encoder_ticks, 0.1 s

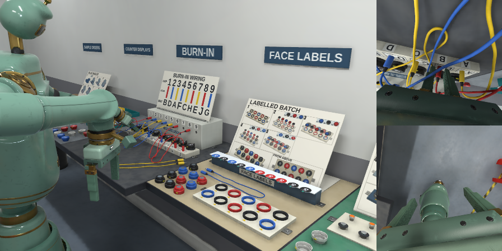R joints 60 98 -59 143 -122 98 -132, 284 -369 157, -1 0 -100, -54 -84 0, 110. L joints 19 65 -28 103 40 -61 -104, 534 482 45, 67 25 -70, -35 94 0, 21. Torso joints 305. Base. Camera 227 -1131 528, 34 90 -28, 93 -36 -1
2728,3167,1380,3670,661,3165,549,110,2269,2791,1730,3218,2509,1353,868,21,305,0,0,2048

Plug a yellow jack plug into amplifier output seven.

2728,3167,1380,3670,661,3164,549,110,2241,2832,1748,3271,2531,1337,913,21,305,0,0,2048
